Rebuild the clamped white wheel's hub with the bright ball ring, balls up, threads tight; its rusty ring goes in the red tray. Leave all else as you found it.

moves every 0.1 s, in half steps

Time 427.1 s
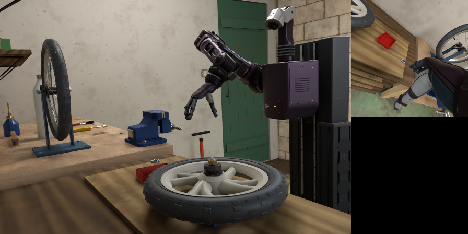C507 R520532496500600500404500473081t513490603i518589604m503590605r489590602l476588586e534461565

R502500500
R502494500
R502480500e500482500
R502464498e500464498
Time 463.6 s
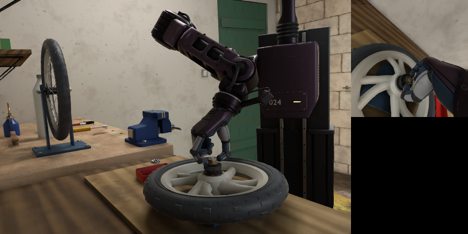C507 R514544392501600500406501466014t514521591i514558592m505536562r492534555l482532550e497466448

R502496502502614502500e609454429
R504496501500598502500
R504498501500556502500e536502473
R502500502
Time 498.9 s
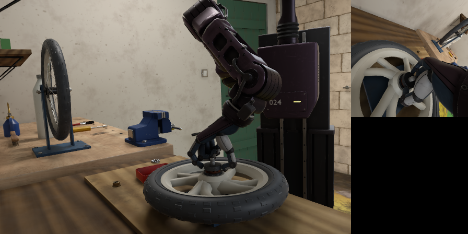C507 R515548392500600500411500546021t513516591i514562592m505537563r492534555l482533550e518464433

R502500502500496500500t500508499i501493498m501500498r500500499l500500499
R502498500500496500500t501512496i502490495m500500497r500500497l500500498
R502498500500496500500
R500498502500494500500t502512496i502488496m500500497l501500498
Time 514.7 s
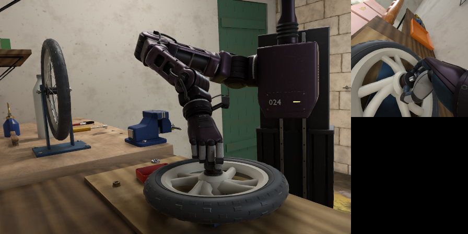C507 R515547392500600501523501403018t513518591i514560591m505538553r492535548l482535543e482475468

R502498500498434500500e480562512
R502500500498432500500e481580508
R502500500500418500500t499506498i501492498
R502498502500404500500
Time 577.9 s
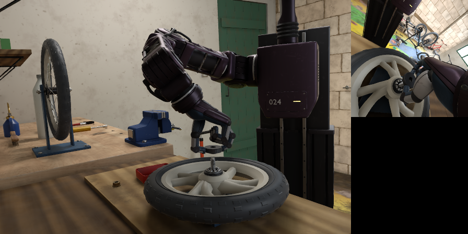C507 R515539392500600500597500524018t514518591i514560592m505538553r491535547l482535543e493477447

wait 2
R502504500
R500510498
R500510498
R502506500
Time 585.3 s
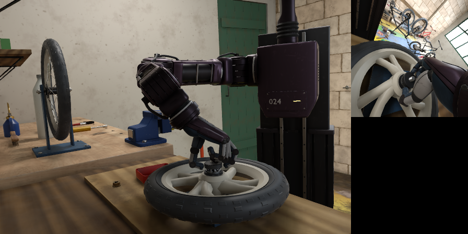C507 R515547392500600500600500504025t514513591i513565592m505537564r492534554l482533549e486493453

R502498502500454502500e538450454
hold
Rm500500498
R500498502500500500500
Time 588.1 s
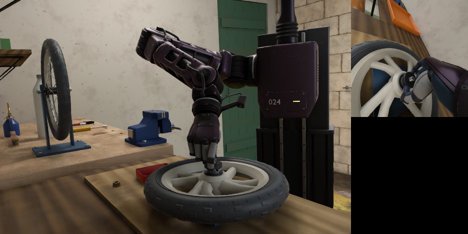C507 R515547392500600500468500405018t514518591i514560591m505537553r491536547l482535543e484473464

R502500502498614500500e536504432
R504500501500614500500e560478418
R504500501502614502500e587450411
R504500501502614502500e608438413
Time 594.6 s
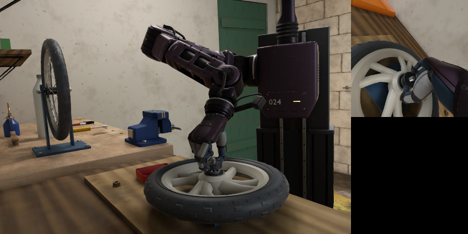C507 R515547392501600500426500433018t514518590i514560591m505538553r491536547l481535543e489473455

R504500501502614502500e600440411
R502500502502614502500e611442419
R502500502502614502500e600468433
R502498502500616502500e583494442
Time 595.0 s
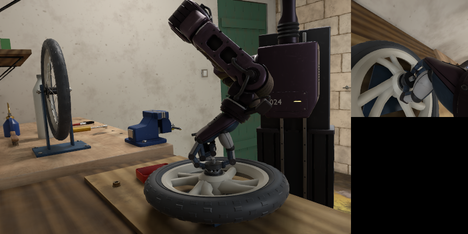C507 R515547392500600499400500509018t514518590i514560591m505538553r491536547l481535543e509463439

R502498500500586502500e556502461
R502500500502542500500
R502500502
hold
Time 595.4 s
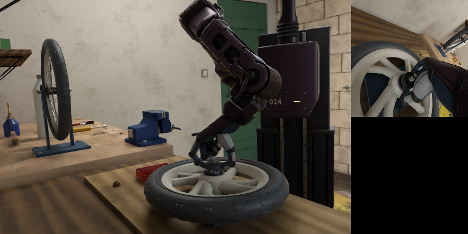C507 R515547392500600499407500537018t514518591i514560591m505538553r491536547l481535543e516464434

hold
Rt500503499i501496499
R502500500500498500500t500499500i500500501
R502500500500472500500t500497500i500502500
R500500500500432500500t499495500i499504500e486474523
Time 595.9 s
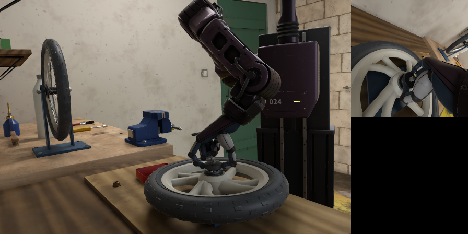C507 R515547392500600500403500523022t514516591i514562592m505538553r491536547l481535543e516463435

R500500502500406500500e466476537
R502498502500398500500e446486548
R502498502500400500500t500500499i500501500m500500502r500499501l500500501e427506556
R502498500500400500500t500501500m500499505e407532568
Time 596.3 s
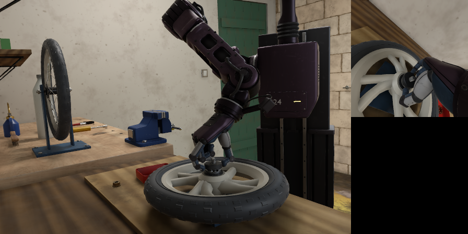C507 R515547392500600500413500451026t513513590i513565592m505538554r491535547l481535543e505460444

R504500499500400498500m500498506r500498505l501498504e394560578
R502500500500398498500m500499506r500499504l501497504e396580588
R500502500498398500500m500500506l501499504e416578586
R500502498498398500500m500501505r500500502l500500503e443556576
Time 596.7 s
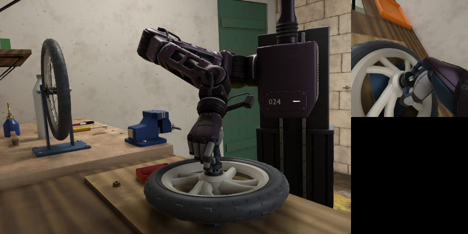C507 R515547392500600500469500405024t513513591i513565592m505536559r491534552l482533547e485474461

R502502498500408500500l500500501e467530555
R504504497500418500500m500501504r500500502l500500501
R506504497502426498500
R506502497502432498500m500501504e493514507
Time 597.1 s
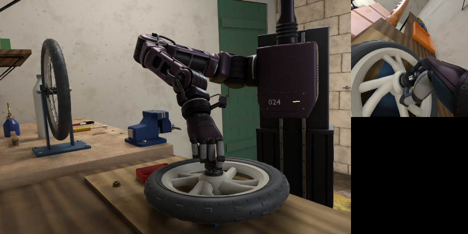C507 R514547392499600500522500402024t513514591i513565592m505536560r491534553l482533549e481476469

R505502495500434500500e487550504
R506502497500434500500m500502504
R506502501502426500500
R504500501502414500500m500501501
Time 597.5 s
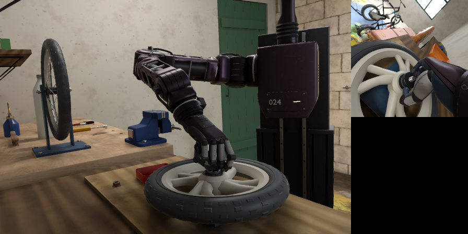C507 R515547392499600500572501431025t513514591i513565592m505538564r491534554l482533549e479487468

R504500501500404498500
R504500501500398498500m500500499e527534436
R504500501500408500500
R504500501498424500500
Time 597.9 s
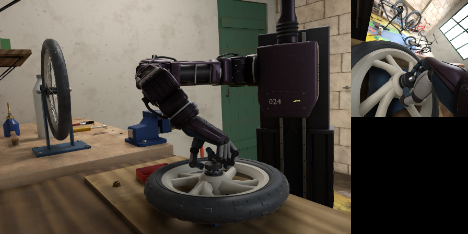C507 R515547391501600500600500492025t513514591i513565592m505538563r491534554l482533549e484495457

R505500503498436500500m500500499
R505498503500444502500
R502498502500466502500m500499499e534434461
Rm500499499
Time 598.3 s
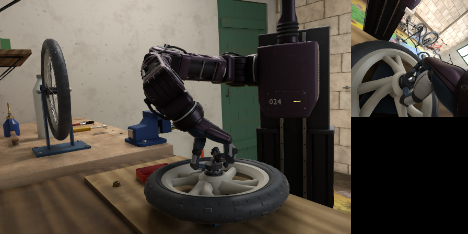C507 R516547392500600500597500525025t513513591i513565592m505537562r491534554l482533549e491488447

hold
Rm500499499
Rt501505500i501495500m500499500r500500502l501500501
R500500502500502502500
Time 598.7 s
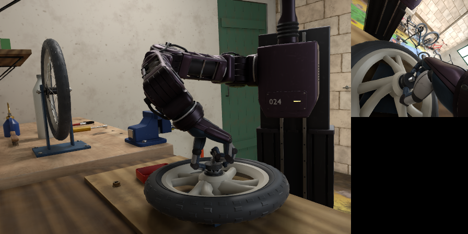C507 R515547392500600500597500524022t513515591i514562592m505537562r491534555l482533549e491487447

R500500502500504502500t501503500i501495500
R502500502500504500500t500500499i500499499
R502500502500504500500t500503499i500497498m500500499r500500498l500500499
Rt501507498i501494497m500500497l500500498
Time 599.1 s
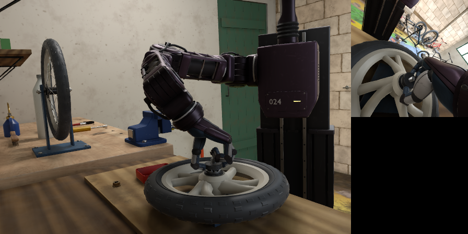C507 R515547392500600500598500522020t513516590i514560591m505537562r491534555l482533549e491487447

R500498502500510500500t501508498i501493497r500500497
R500498502500548500500t501509498i501492498l501500498
R500498502500588500500t501509498m500500497r500500498l501500498
R500498502498610500500i501492498r500500498e450492584
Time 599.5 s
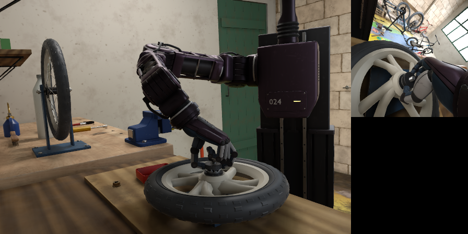C507 R515547392499600501598501479019t513517590i514560591m505538559r491534552l483533547e486485454

R500498502498612500500r500500498l500500498
R500498502498608498500m500500498r500500498
R502500502498602498500e513412524
R504498501498582498500m500500498r500501498l500501498
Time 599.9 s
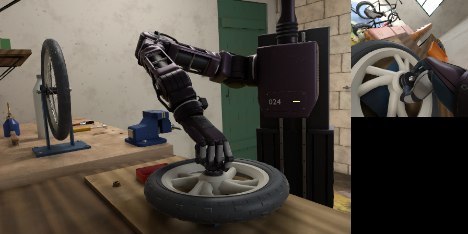C507 R515547392499600501556501417019t514518591i514560591m505538557r492534550l482533545e482475465

R502498502498558498500e540416485
R502498502500542500500m500500498r500501498e526452489
R502498502500538500500t501507498m500500498l500501499e513476496
R504500501500536500500t501504499i501494499m500500498r500501499e499500504
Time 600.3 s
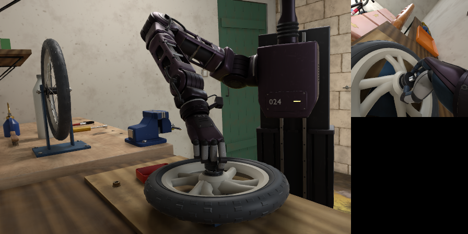C507 R515547392500600500528500404019t513518591i514560591m505538554r492535548l482535543e488463463

R504500501500536500500t500503499i500496499
R504500501500556500500t501503499i501495499m500499500e468556516
R502500502500588500500t501504499i501494498m500499500e466578504
R500500502498608500500t502505499i501493498
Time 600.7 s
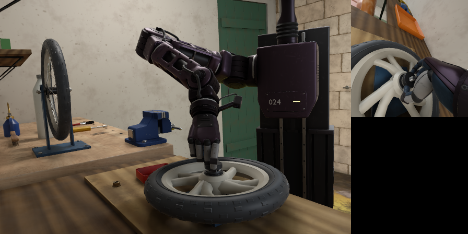C507 R515547392501600501488501401019t513518591i514561592m505538554r492535548l482535543e483473465

R502500500498614502500t502506498i501492497m500500499e524516441
R504500501500614502500t501507498i501491497r500501499e552486419
R504500501502612502500t500508497e576458413
R502500502502612502500t501508498e598440413
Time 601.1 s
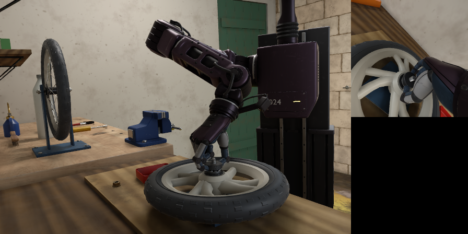C507 R515547392501600500414501449018t513518590i514560591m505538553r492536547l482535543e493471451

R502498502502616502500e611442419
R502498502500616502500e600466433
R502498502500614502500e583490444
R502498502502586500500e558500461
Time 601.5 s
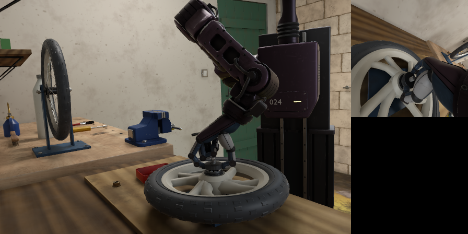C507 R515547392500600499404500528018t513518591i514560591m505538553r492536547l482535543e513464436

R502498502502540500500
R502498502
hold
hold
Rt501504499i501496499
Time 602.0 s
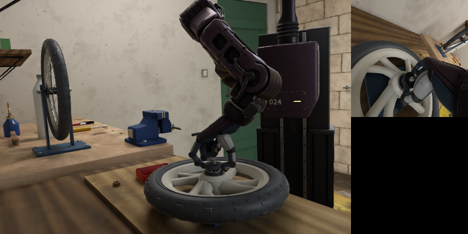C507 R515547392500600500407500537018t513518591i514560591m505538553r492536547l482535543e516464434

R502498502500498500500t500499500i500500501
R500500502500472500500t500497500i500502500
R500500500500434500500t499495500i499504500
R500500502500408500500
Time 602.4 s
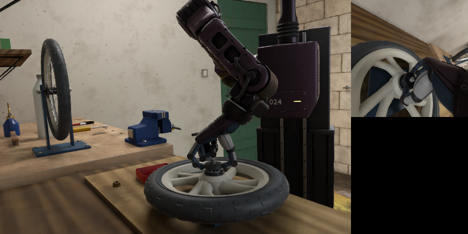C507 R515547392500600500400500505024t513514591i514563592m505538553r492536547l482535543e514462436

R502498502500400500500e447486546
R504498501500398500500t500500499m500499503r500500501l500499502e425508556
R502500500500398498500t501501500i500501500m500500505r500498505l500499503e405532568
R502500500500400498500t501501500m500500505r500499504l501498504e395558580
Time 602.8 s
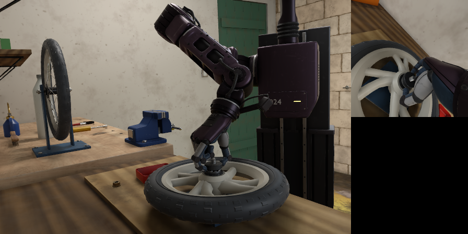C507 R515547392500600501418500443025t513513591i513564592m505537555r492536548l482534544e500463448

R502500500500400500500m500500503l501498503e396582588
R502502498498400500500m500500503r500500502l501499502e416576586
R501502496498400500500m500500504e444554573
R504502497500406500500m500500504r500500502
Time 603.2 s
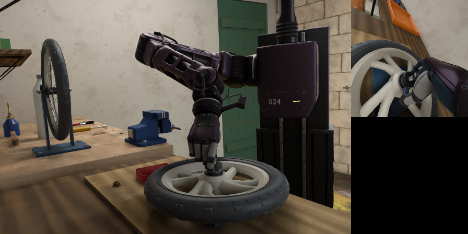C507 R515547392499600500487500401025t513513591i513565592m505536558r492535552l482532548e483476465

R504502499502418498500m500500505r500500501l500500501e485508531
R504502499502428498500m500500505
R504502497500432498500m500501506r500499501e493518507
R505502495500436500500e487546506
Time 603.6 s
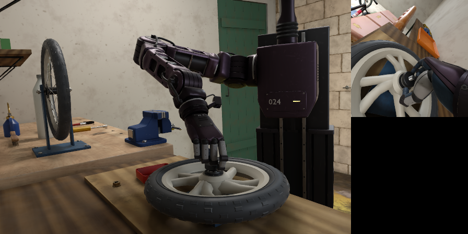C507 R515547392499600500540500408025t513513591i513565592m505536562r492534553l482532549e480478469

R506502497500436500500l500501500
R504502499500426500500m501501502
R502500502500414500500m501500502
R504500501500404498500
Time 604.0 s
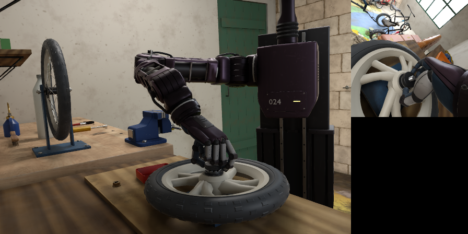C507 R515547392499600500578501437025t513513591i513565592m506537564r492534554l482533548e479490467

R506500501500400500500m500500501e527532436
R506500501500406500500
R504500501500422500500m499500500
R505500503500436502500m500499498
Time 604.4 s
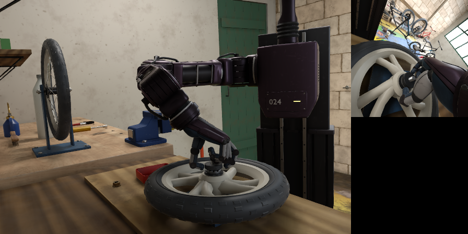C507 R515547392501600500600499504025t513513591i513565592m505537565r492534554l482533548e485495454

R503500504500446502500m500500498
R502498502500466502500m500500498e534436461
Rm500500497
hold
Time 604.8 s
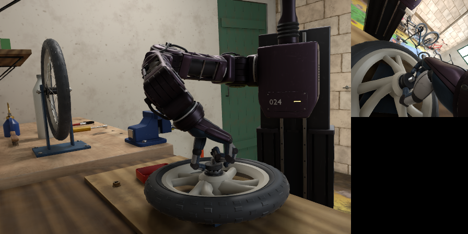C507 R516547392500600500597500524025t513513591i513565592m505537562r492534554l482533548e491487447

Rm500500497
Rt501504500i501495500m499500500r500500502l500500502
Rm500500501
R500500502500504500500i500495500
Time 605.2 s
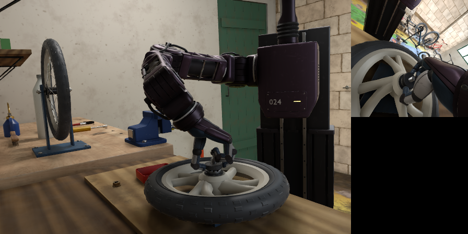C507 R515547392500600500597500524021t514515591i514561592m505537562r492534556l482533550e491487447

Rt500500499i500499499
R502500502500504500500t500503499i500497499m500499499r500500499l500500499
Rt500507498i501494497m500500497r500500497l501500498
R500500502498510500500t500508498i501493497
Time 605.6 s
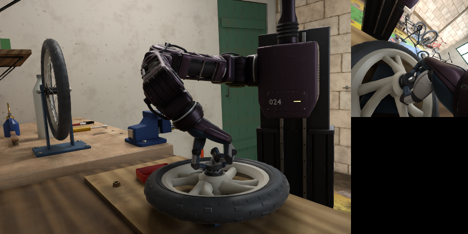C507 R516547392500600500598500521020t513516590i514559591m505538561r492534554l482533549e491487447

R500500502498548500500t500509498i501492497l501500498
R500500502500588502500t501509498i501492498m500500497r500500498l500500498
R498498502500610500500r500500498l500500498e452490582
R500498500500614498500r500500498l500500498
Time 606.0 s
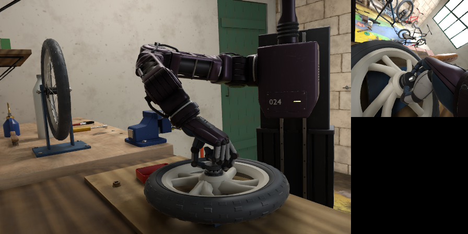C507 R515547392499600501591501459019t513517590i514560591m505539558r492534552l482533547e484485459

R500498500498608498500m500500498r500500498l500500498
R502500502498598500500e509418527
R504500501498582498500m500500498r500500498l500501498
R502498502498558498500e538416487
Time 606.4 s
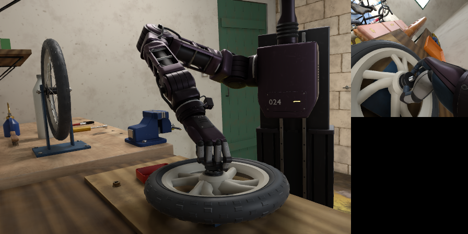C507 R515547392500600500548500412019t514518591i514559591m505539557r492534549l482534544e484471465

R503498504498542500500e530446488
R503500504500536500500m500500498r500501499l500501499e515474495
R503500504500536500500t500507498m500500498e500498502
R502500502500536500500t501508498l500501499
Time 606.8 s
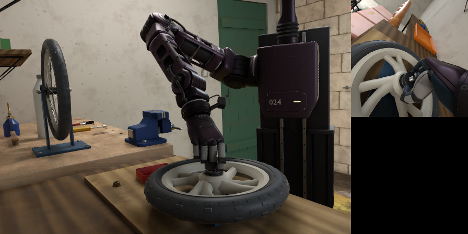C507 R515547392500600500522500402019t513518590i514560591m505539554r492535548l482535543e488464464

R504502501500554500500m500499499r499501499e468554516
R502500502500584502500m500499499e465578506
R500498502498606502500
R502500502498614500500e522518443
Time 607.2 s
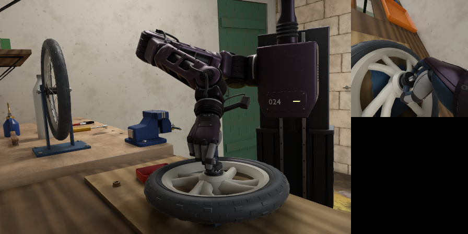C507 R515547392500600500461500408019t514518591i514560591m505538553r491535547l482535543e484475463

R502500502500614500500e549492422
R502500502500614502500e572462414
R502500502500614502500e598442411
R502500502502614502500e611438419
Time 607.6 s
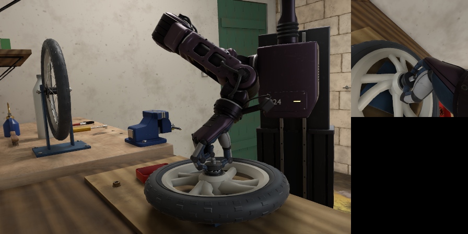C507 R515548392500600499406500467019t514518591i514560591m505538553r491535547l482535543e498468446

R502500502502614502500e599466431
R502498502500614502500e585488442
R502498500500590500500e562498460
R502498500500544500500
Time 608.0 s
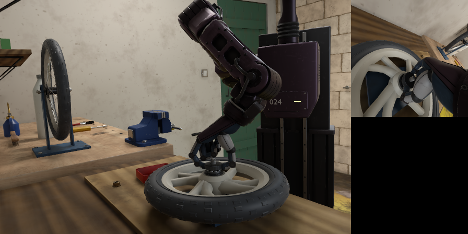C507 R515547392500600500407500536019t513518591i514560591m505538553r491535547l482535543e515464434

hold
R502500502500500500500t501506498i501492498m500500499r500501499
Ri501493498
Rt501503499i501496499
Rt500501500i500498500
R502500502500498500500t499500500i500499500m500500501r500499500
R502500500500476500500t500498500i500502500
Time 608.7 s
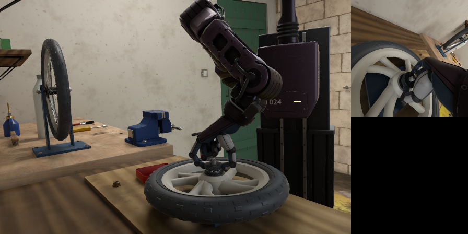C507 R515547392500600500407500537020t513517591i514561592m505538553r491536547l482535543e516464434

R502500500500436500500t499496500i499504500
R500500502500408500500
R500498502500400500500e447484546
R502500500500398500500t500499500m500499502r500500501l500500501e426506554
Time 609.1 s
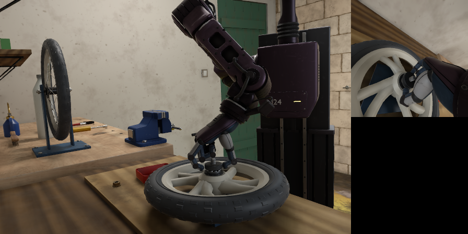C507 R515547392500600500402500480025t512513591i513564592m505538553r491535547l482535543e510460440

R504500499500398498500m500499504r500499503l500499503e408528566
R504500499500398498500m500500504l501498505e396556578
R504500497500398500500m500501504e394578588
R501502496500400500500m500501505r500500502e414578587
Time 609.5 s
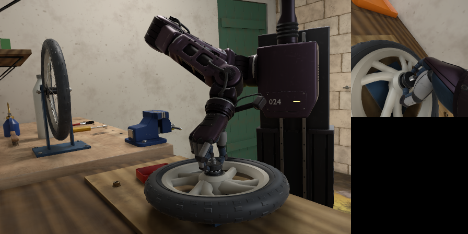C507 R515547392500600500443500418026t513513591i513565592m505538556r492534550l482534547e489470456

R501502496500400500500m500500504e441556576
R502502498500404500500m500500505r500500502
R504504497500416498500m500500505
R504504497500426498500m500500505r500500502e495498515
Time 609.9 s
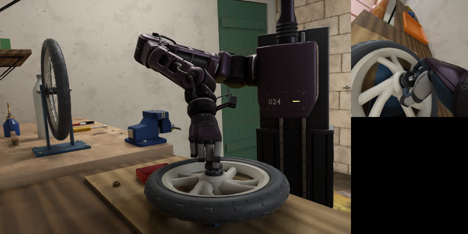C507 R515547392499600500508500400025t513513591i513565592m505537558r492534552l482533548e481476468

R506504497500432498500m500500506r500500501e492514512
R505504495500436500500e485548509
R506504497502436500500e484574503
R506506499502426500500
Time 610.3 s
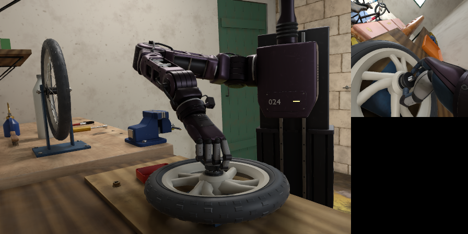C507 R515547392499600499549500413025t513513591i513565592m505536560r492534553l482533548e479484470

R506504501502410500500m500501503
R506500501502402500500
R504500501502398498500m500501500
R504500501500406498500
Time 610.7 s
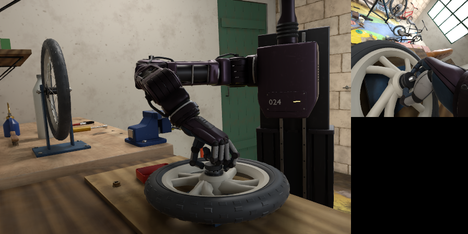C507 R515548392500600500595500469025t513513591i513565592m505537564r492534553l482533548e482495460

R506498501500424500500m500500498
R507498503500436502500m501499499
R505500503500444502500m500499497
R502498502500466500500m500500498e534430461
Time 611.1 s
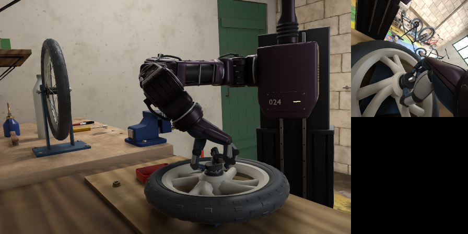C507 R516548392500600500598500519025t513513591i513565592m505537562r492534553l482533548e489492449

Rm500500498
hold
R500500502500500502500
R500500500m500499499
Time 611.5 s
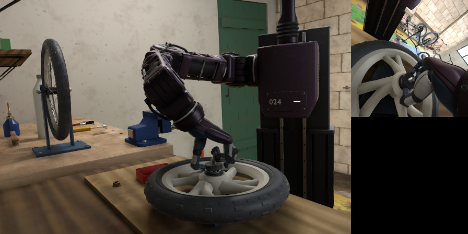C507 R516547392500600500597500524026t513513591i513565592m505537560r492534553l482533548e491487447

Rm500499499
hold
Rt501505500i501495500m500500502r500500503l500499502
R502500502500502500500
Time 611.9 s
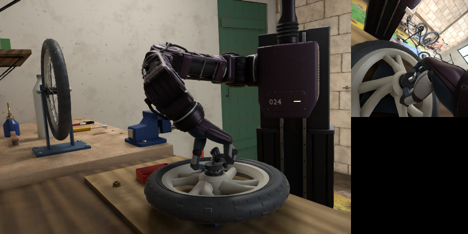C507 R516547392500600500597500524022t513515591i514562592m505537561r492534554l482533549e491487447

Ri501495500m500500502r500500502
R502498502500504500500t500500499i500499499
Rt500503498i500496498m500500499r500500498l500501499
R502500502498504500500t501506498i501493497m500500497l501500498
